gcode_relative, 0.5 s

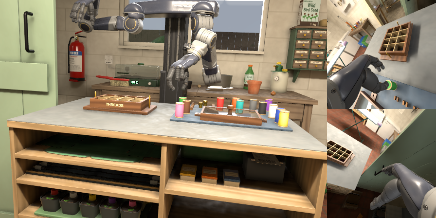R 405 -310 1280, 0 0 -100, 100 0 0, 96, tips 15 -12 123, 21 106 124, 4 106 125, -13 107 122, -28 104 102. L 525 236 1004, 2 -2 -100, -80 60 -2, 40, tips 15 -19 124, 24 -74 125, 6 -75 126, -10 -40 66, -21 -39 60. Base. Camera 1576 576 1115, -92 -35 -18, -36 93 5

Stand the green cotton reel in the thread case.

T2 G91 G1 X-8.0 Y18.2 Z-1.7 A0.5 B0.7 C5.5 S40.1
